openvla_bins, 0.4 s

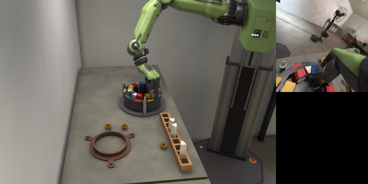R 68 -7 1247, 0 88 47, 71 33 -62, 6, tips 14 32 124, 16 62 126, 7 45 62, -10 43 56. Base. Camera 725, 2 -86 -50

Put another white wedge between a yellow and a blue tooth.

128 134 131 128 128 127 0 129 128 128 128 128 128 128 128 128 128 128 128 128 128 128
